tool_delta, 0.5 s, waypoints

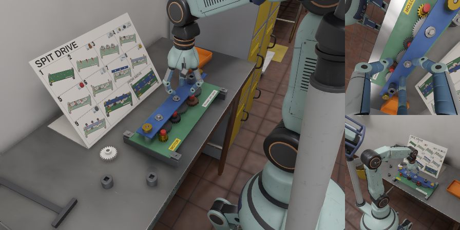R 36 501 685, 0 100 -1, -86 1 51, 48, tips 0 -32 146, 27 16 146, -28 16 146. Base. Camera 1499, 1 67 75, 100 -1 0

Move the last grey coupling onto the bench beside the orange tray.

R393523494500499500500t500500500i501500500m500500500 B500500500
